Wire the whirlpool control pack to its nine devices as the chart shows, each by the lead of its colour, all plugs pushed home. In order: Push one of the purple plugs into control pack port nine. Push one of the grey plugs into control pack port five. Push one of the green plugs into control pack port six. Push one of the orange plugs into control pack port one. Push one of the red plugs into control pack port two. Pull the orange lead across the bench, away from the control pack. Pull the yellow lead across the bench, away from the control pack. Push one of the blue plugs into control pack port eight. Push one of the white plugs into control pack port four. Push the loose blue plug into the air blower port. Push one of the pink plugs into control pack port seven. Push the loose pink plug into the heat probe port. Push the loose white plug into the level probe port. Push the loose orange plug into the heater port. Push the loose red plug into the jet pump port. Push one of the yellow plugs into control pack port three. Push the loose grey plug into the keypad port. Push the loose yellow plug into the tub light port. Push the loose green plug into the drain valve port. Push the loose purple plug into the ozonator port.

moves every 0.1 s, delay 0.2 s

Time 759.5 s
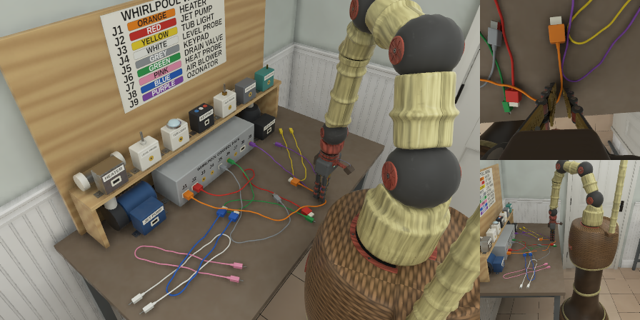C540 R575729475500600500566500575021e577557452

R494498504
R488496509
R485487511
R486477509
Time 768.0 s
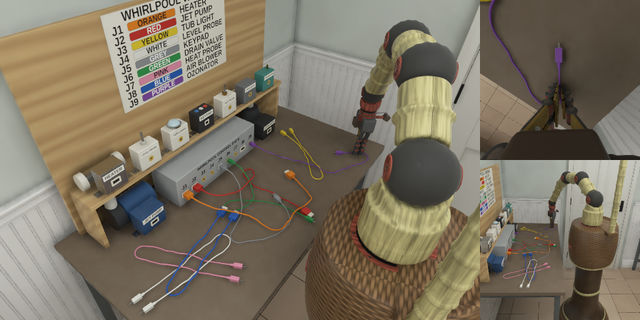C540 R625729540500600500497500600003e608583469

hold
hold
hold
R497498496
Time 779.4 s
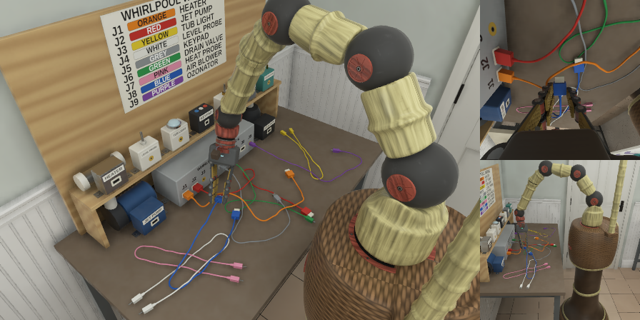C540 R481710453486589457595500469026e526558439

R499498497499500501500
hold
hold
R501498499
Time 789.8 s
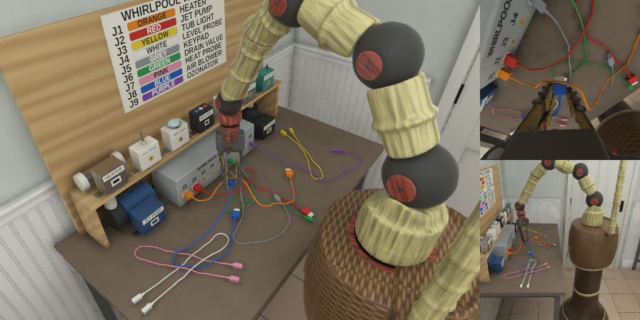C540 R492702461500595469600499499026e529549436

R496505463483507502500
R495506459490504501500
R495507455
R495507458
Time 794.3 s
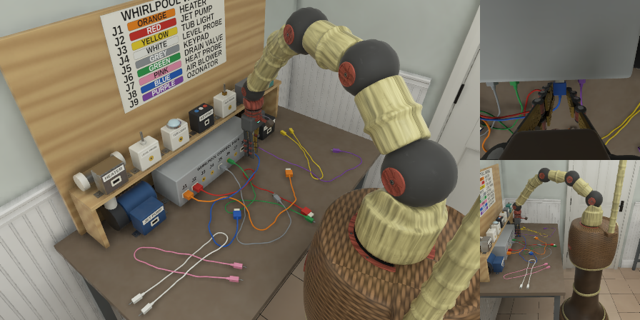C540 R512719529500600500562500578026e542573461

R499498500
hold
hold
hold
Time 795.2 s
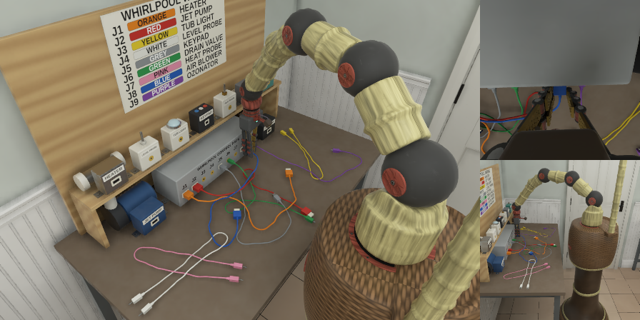C540 R510719529500600501561499579026e541574461

R497497502
R497497501
R496497502
R495497503
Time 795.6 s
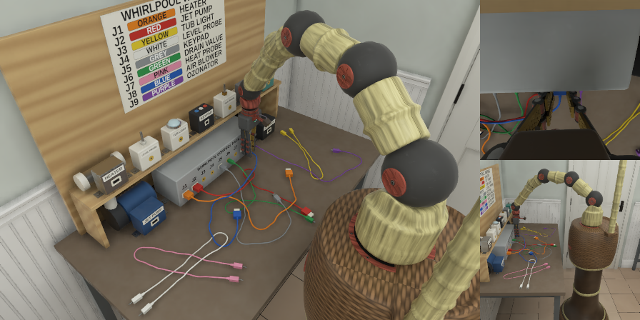C540 R509719530501600500561499579026e540575462

R493496505
R493496505
R492496506
R491496507
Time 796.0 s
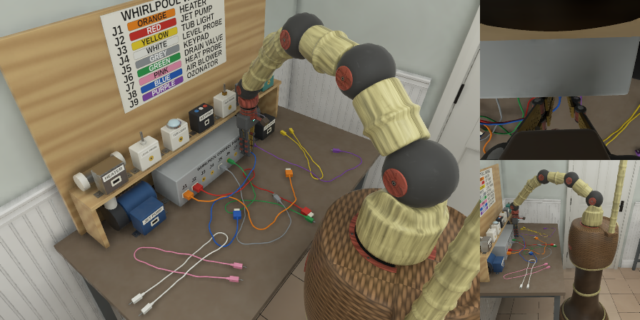C540 R508719531501600499562500579026e539577462

R490495508
hold
hold
R496496503
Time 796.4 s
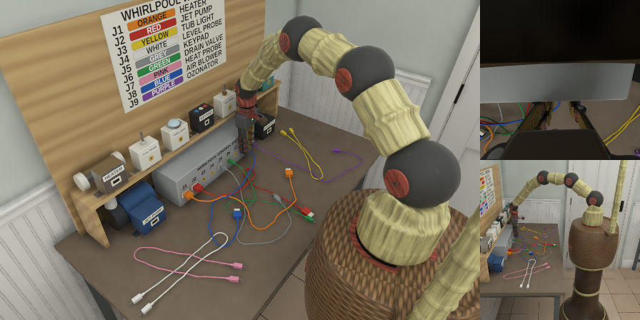C540 R507719532502600499561500579026e539578462

R499497501
R501498500
R502498499
hold
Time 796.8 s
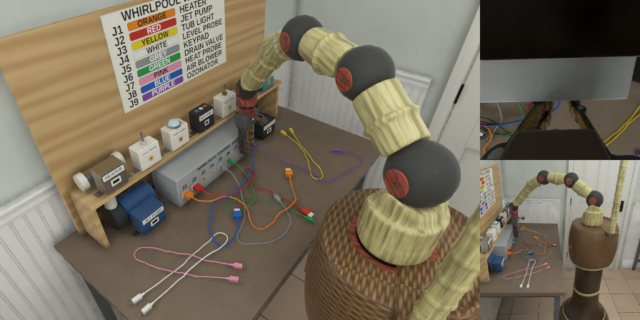C540 R507719532501600500561499579026e539577462

hold
R501498498500500500510
hold
hold
hold
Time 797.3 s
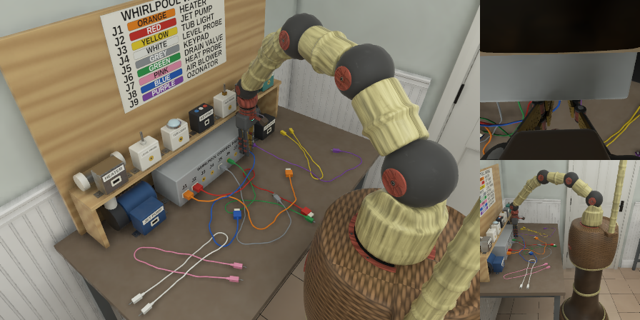C540 R507719532501600500561499579026e539577462

hold
hold
R501494498
R500487498
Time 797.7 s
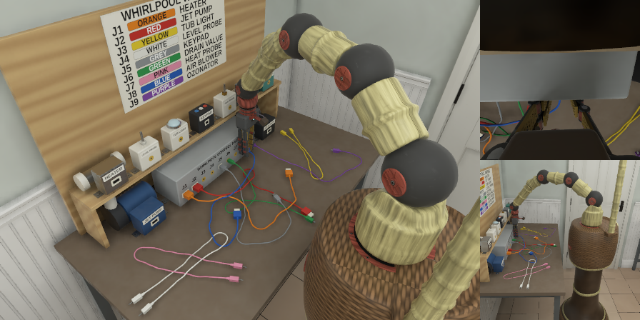C540 R507719532501600500561499579037e540576462

R505483492
R513484480
R521489467500498500500
R522493457500496500500
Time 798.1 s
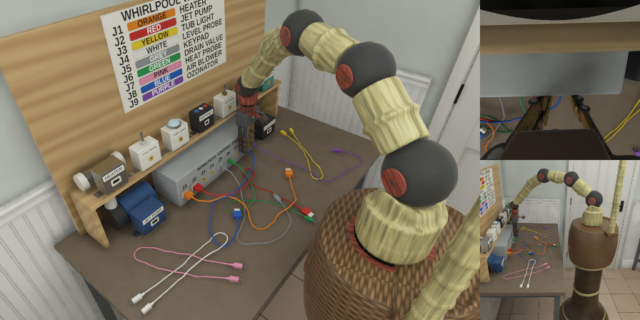C540 R510714529501600500561499579037e541570460

R514497447500494500500
R499498440500490500500
R485498436500487500500
R475499437499486499500
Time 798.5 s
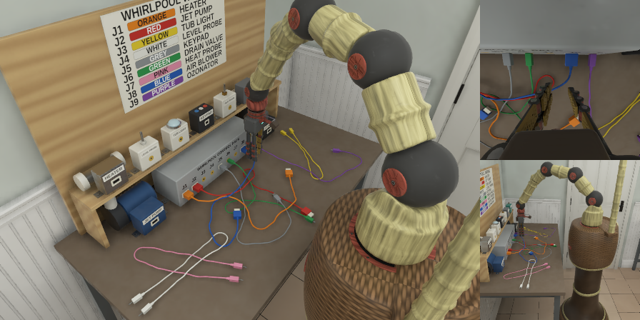C540 R515713512500600501556499583037e542558452

R470499439499485499500
R468498441499483500500
R468498442499482501500
R468498442499482501500
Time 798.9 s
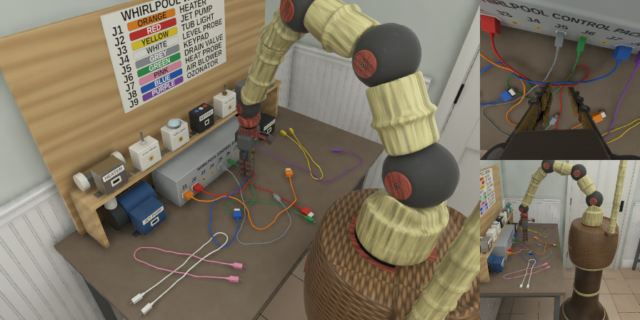C540 R502713484501600502534498594037e533552440

R468498442499481500500
R468498442499480500500
R467498443499480500500
R467498443499480500500
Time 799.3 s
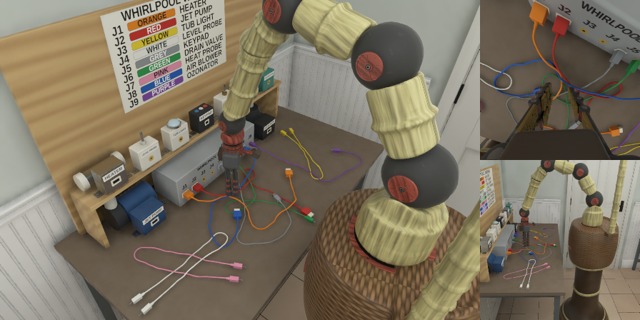C540 R489713460500600502508498600037e522549427

R467498443499479501500
R468498442499479501500
R468498442499480501500
R468498442499480500500
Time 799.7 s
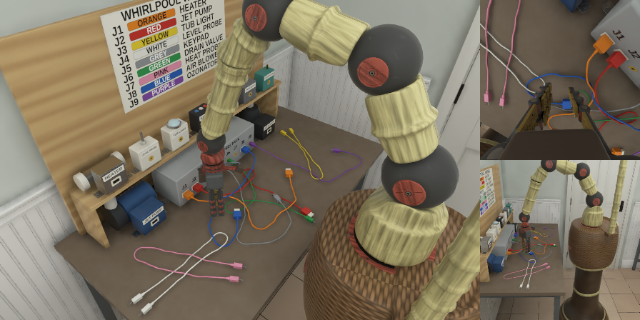C540 R475713437500600502479499598037e513547412

R467499443499480500500
R467499443499481500500
R467499443498482501500
R467498443498483501500
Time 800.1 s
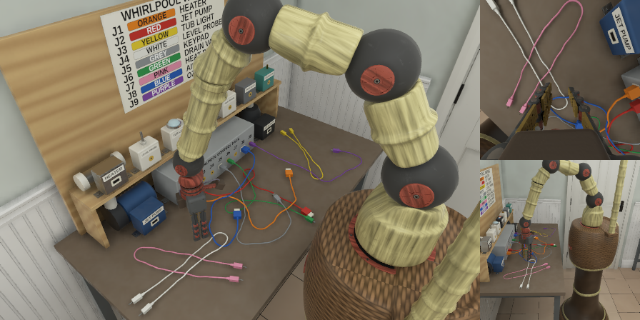C540 R463713417500600502456499590036e504548397

R467498443499483501500
R467497442499485500500
R468498444499487500500
R471500449499489501500
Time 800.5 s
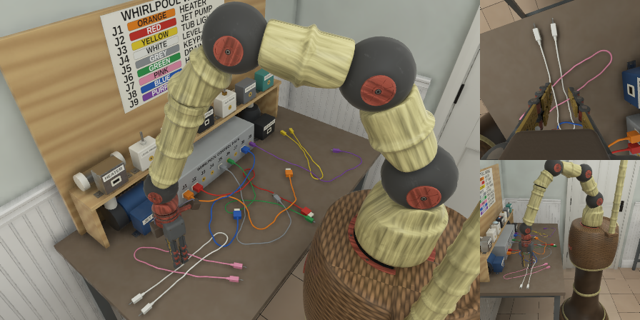C540 R449713393500600501435499576037e498550381

R476505458499492501500
R482510469498495501500
R488514481498497500500
R494514492
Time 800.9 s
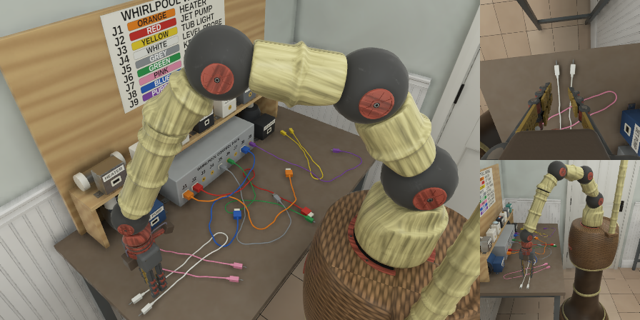C540 R438714374500600502425499566036e493556370

R499510498
hold
R502499500500500501500
hold
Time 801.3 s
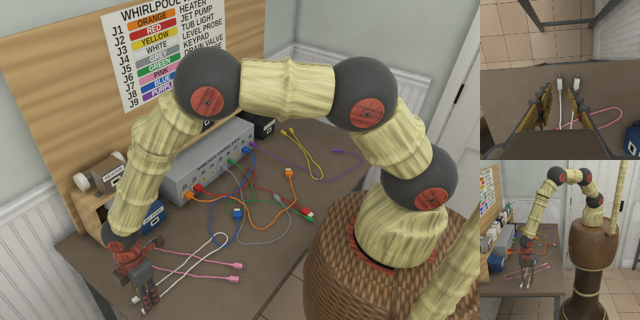C540 R435720370501600500424500565037e491560369

hold
R501504502500501500486
R502510504
R503515503
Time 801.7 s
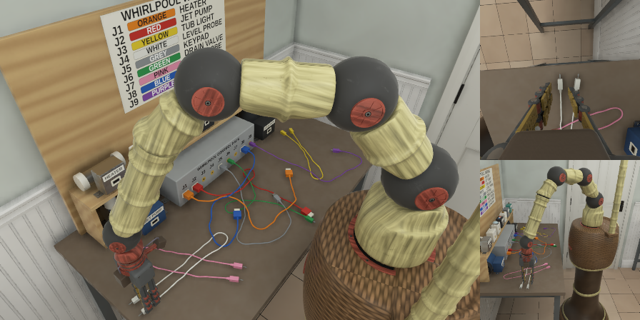C540 R435720370500600500424500565037e490560369

R502515502499500501500
R502513501
R502510501500500501500
R502507500
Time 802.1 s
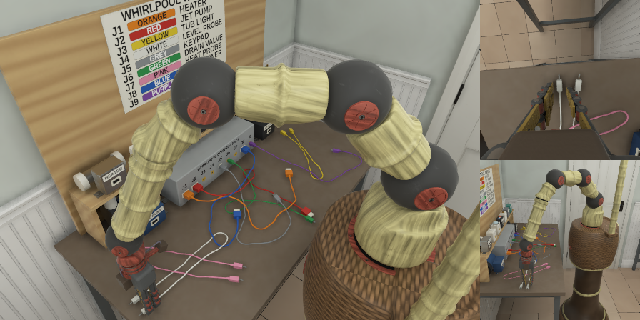C540 R436727371500600500424500566023e488565370

R502504500
R501501500
hold
hold
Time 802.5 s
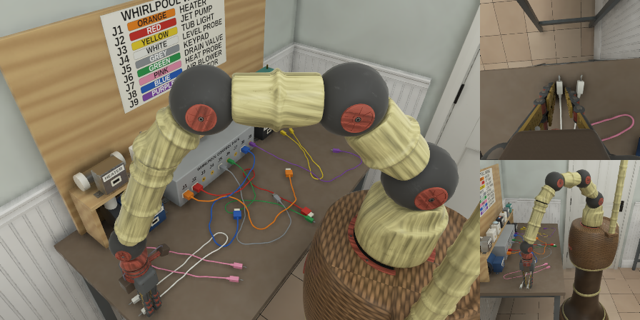C540 R436729371500600500424500565022e488567370

R501501501500500500490
R501501501500500500490
R501501500500500501490
hold
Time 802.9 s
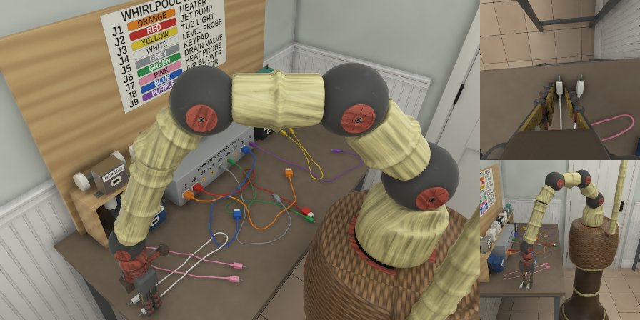C540 R436729371500600500424500565023e488567370

hold
hold
R500501501500500500483
hold
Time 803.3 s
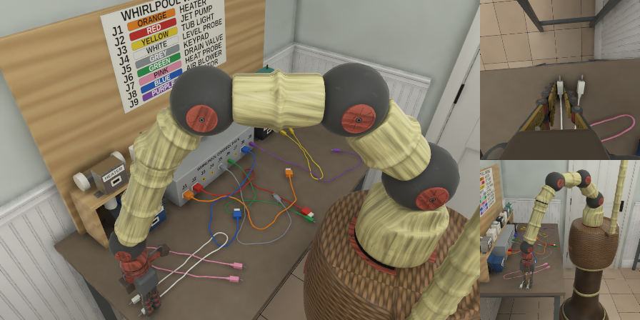C540 R436729371500600500424500565013e488567370

Re493501501
hold
hold
hold
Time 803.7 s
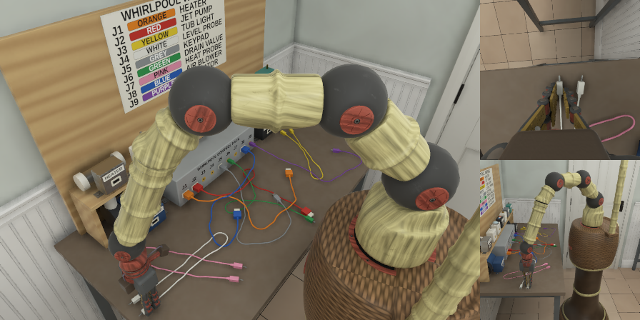C540 R436729371500600500424500565012e487567370

hold
hold
R501496501
R501488501500500501500
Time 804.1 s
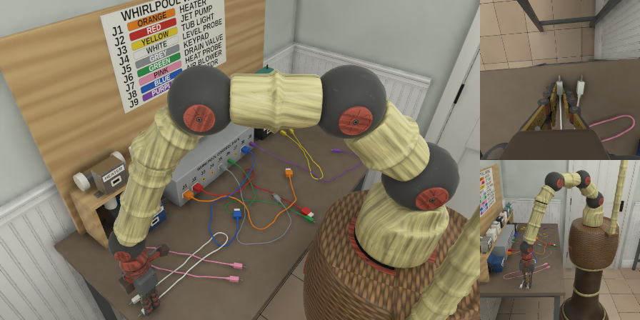C540 R436729371500600500424500565012e487567370

R502476502
R504465504500501501500
R509465513500503500500
R515472527500507499500
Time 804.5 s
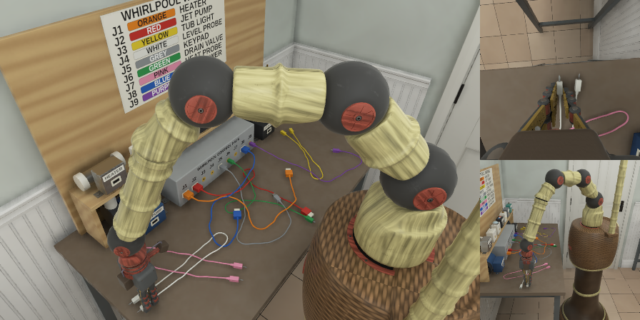C540 R436720372498600500425499566011e490560370

R521483541500512499500
R525491550500516500500
R528496555500519500500
R529496556500521499500
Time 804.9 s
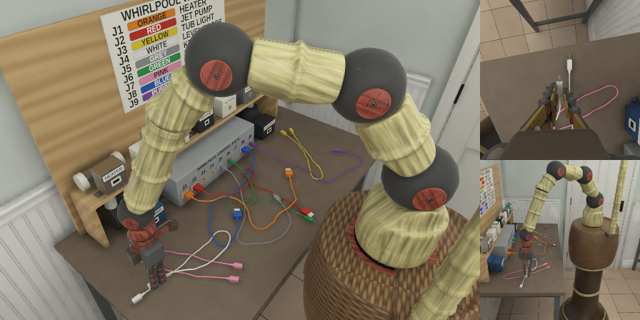C540 R444714386499600500436499577011e496552379

R529496555500523499500
R529496553501524499500
R528496553501525500500
R527496553501526500500
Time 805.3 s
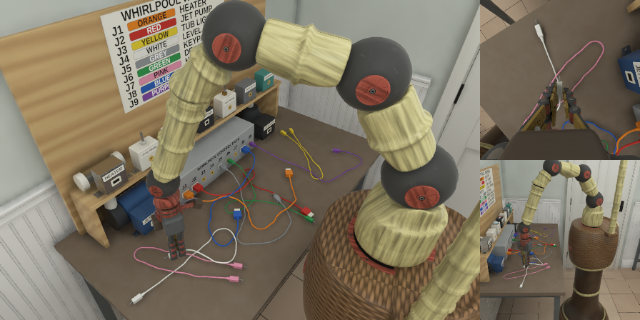C540 R457713411499600499467500594011e502549394

R527496554501526500500
R527496554501526499500
R528496554500526499500
R528496554500526499500
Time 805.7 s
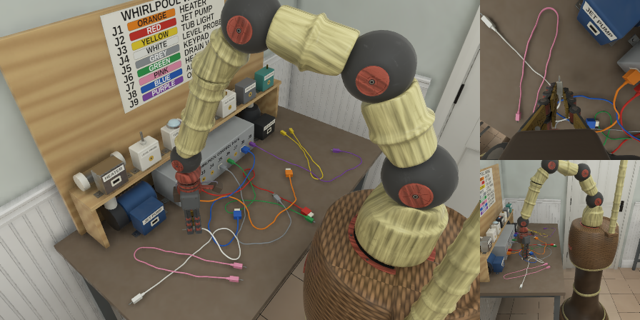C540 R466712430499600500499500600011e509548408

R528496554501525500500
R528496554501524499500
R527496554501523499500
R526496555501521499500
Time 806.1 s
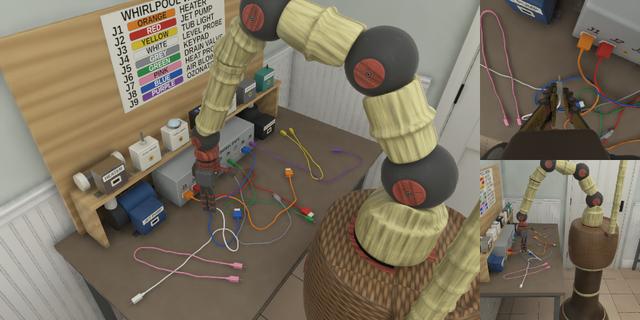C540 R479711455499600499538501592011e517548421

R523496555501518500500
R520497551501515500500
R510499545501510500500
R499502539501506499500
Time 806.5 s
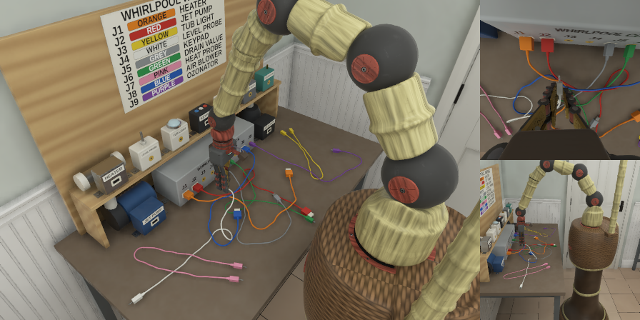C540 R488710474499600499558501582011e525550433

R490509530
R486516522501501500500
R488518514
R492514507
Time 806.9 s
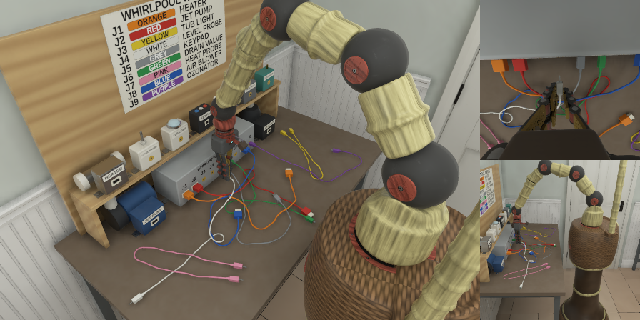C540 R485716489500600499563501578011e524559441

R494507503
R495501502
R496498502
R498498501
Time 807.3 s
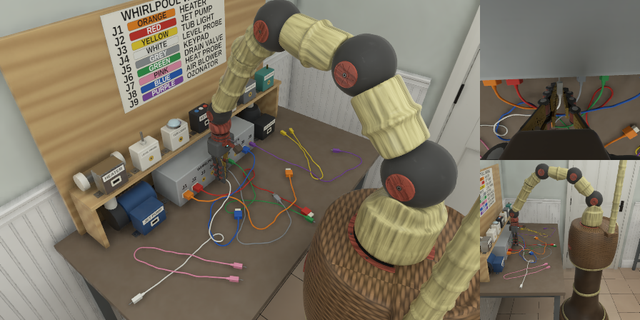C540 R482719491500600500563500578011e522564443

R499499500
hold
hold
hold
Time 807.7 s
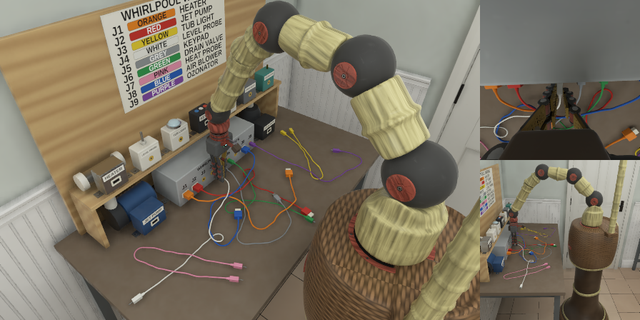C540 R482719492499600500562500578011e522564443

R500499498501499500500
R499499499501499499500
R498499500
R497498501
R497498501
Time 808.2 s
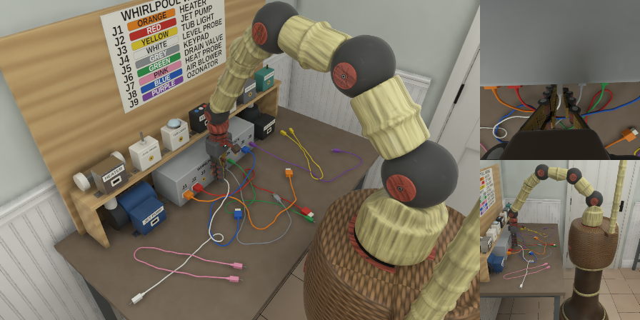C540 R481719492500600501562499579011e521565443

R497497501
R497497502
R497497502
R495498503
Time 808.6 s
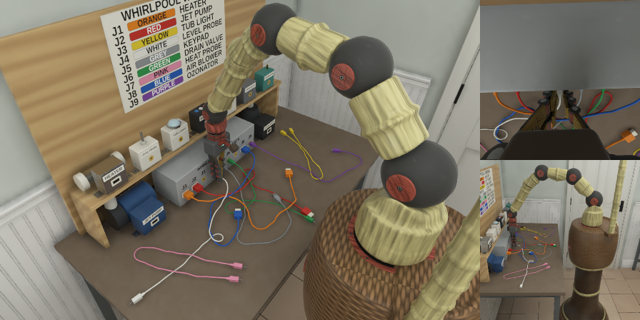C540 R480719493501600500562499579011e521565443

R493497504
R492497505
R492496505
R491496506
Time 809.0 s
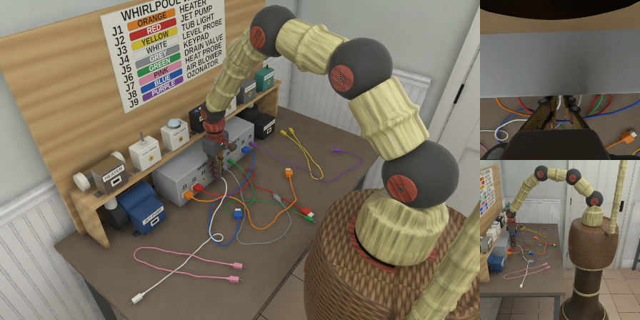C540 R478719494501600500562499578011e520567443

R490496507
hold
hold
R497497502
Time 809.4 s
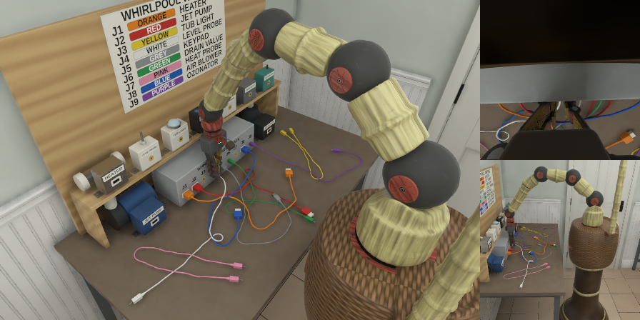C540 R477719494502600499562499579011e519568444

R499498500
R501499499
R502499498
hold
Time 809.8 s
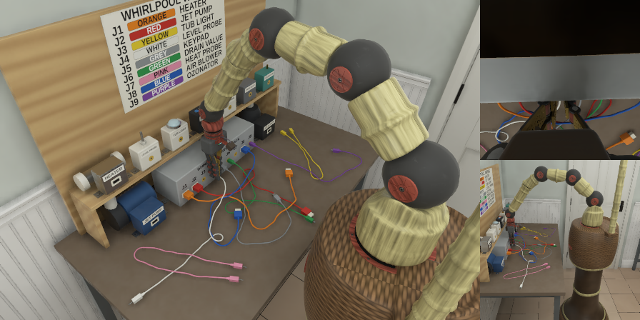C540 R477719494501600500562499579011e520567443

hold
R501498498500500500524
hold
hold
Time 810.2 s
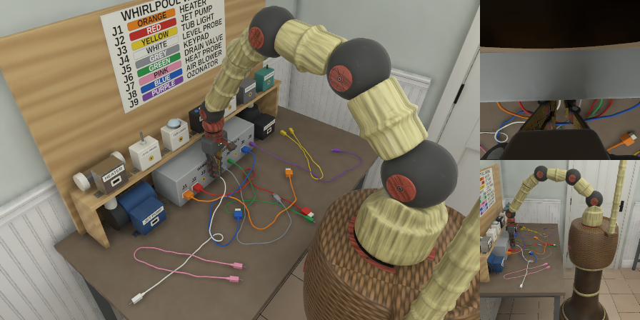C540 R477719494500600501562499579011e520567443

hold
R501498499
hold
hold
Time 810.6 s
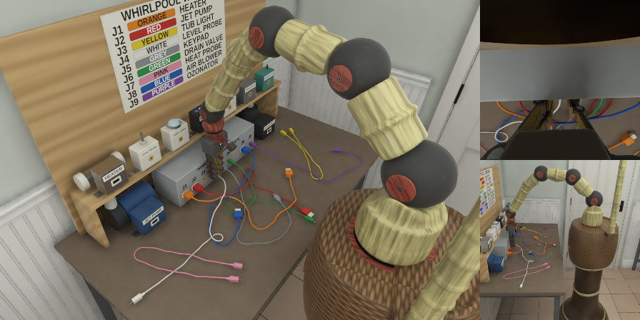C540 R478719494500600500562499579032e520567443

hold
R501494498
R501488498
R506483494
R516483486
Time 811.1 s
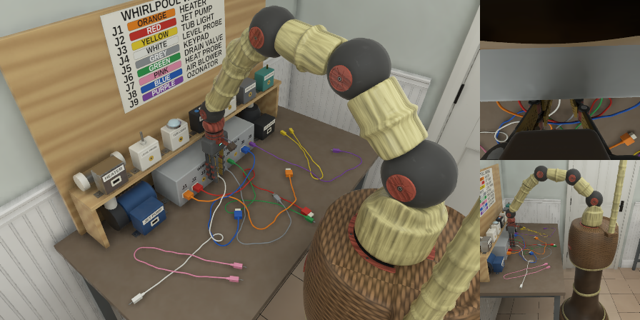C540 R478717494500600501562499579036e521565443

R527486478
R535491472
R536495471
R531497475
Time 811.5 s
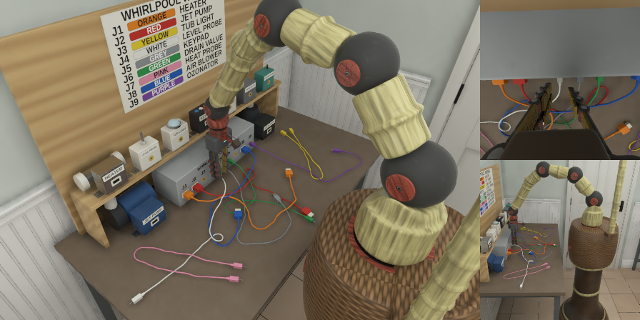C540 R487712487500600501562499579036e525556439

R523497481
R516498487
R509498492
R504498496
